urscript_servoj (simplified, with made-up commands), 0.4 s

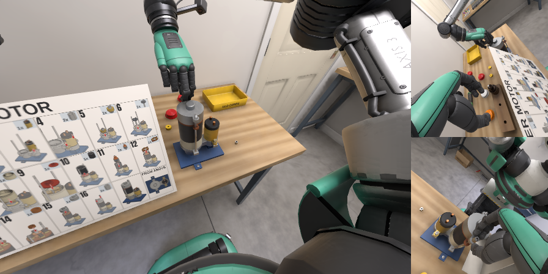R joints 129 19 -120 67 147 -115 -140, 468 -120 216, 0 1 -100, -100 -6 0, 14, tips 15 32 124, 23 62 126, 6 62 125, -10 40 66, -22 39 60. L joints 106 50 -59 81 116 -99 -37, 495 212 337, 1 0 -100, -18 98 0, 41, tips 15 -19 124, 24 -75 126, 6 -75 126, -10 -40 66, -21 -39 59. Torso joints 231. Base. Camera 137 -33 420, 60 -30 -75, -39 -92 5
right: servoj([2.2440, 0.3248, -2.0918, 1.1735, 2.5697, -2.0052, -2.4440])
right: rq_move(217)
right: set_thumb([0.015, 0.032, 0.124])
right: set_index([0.023, 0.062, 0.126])
right: set_middle([0.006, 0.062, 0.125])
right: set_ring([-0.010, 0.040, 0.066])
right: set_little([-0.022, 0.039, 0.060])
left: servoj([1.8566, 0.8797, -1.0360, 1.4123, 2.0258, -1.7305, -0.6436])
left: rq_move(146)
left: set_thumb([0.015, -0.019, 0.124])
left: set_index([0.024, -0.075, 0.126])
left: set_middle([0.006, -0.075, 0.126])
left: set_ring([-0.010, -0.040, 0.066])
left: set_little([-0.021, -0.039, 0.059])
set_torso([0.231])
set_base([0.000, 0.000, 0.0000])

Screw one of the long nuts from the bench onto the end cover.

right: servoj([2.3308, 0.2231, -2.2531, 1.1770, 2.5845, -2.0109, -2.7296])
right: set_thumb([0.015, 0.033, 0.124])
right: set_little([-0.021, 0.039, 0.059])
left: servoj([1.8533, 0.8814, -1.0369, 1.4141, 2.0257, -1.7275, -0.6449])
left: set_middle([0.006, -0.075, 0.125])
left: set_ring([-0.010, -0.041, 0.066])
left: set_little([-0.022, -0.039, 0.059])
set_torso([0.233])
set_base([0.000, 0.000, -0.0004])
